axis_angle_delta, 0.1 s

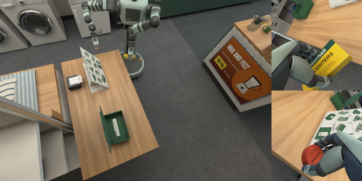R 344 -349 105, -1 -1 -100, 95 31 -1, 52, tips 12 10 105, 17 76 107, 4 73 105, -11 71 102. L 451 1 127, -1 0 -100, -100 0 1, 50, tips 11 -6 104, 18 -68 105, 3 -68 105, -11 -68 102. Base. Camera 1328 6 1197, -42 7 -91, -4 99 9

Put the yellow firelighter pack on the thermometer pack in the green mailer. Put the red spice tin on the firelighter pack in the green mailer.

right position: -0.1 -0.6 -0.3; rotation: 1.00 0.03 -0.04 0.5; gripper: 3.7; thumb: 0.0 1.1 -0.1; index: 0.0 0.1 0.0; middle: 0.0 -1.1 -0.2; ring: 0.0 0.0 0.0
left position: 0.0 -0.6 0.0; rotation: 1.00 -0.01 0.02 0.5; gripper: 3.5; thumb: -0.1 -1.6 -0.1; index: 0.0 0.8 -0.1; middle: 0.0 0.4 -0.1; ring: 0.0 0.2 0.0
base: 0.4 0.3 -0.4
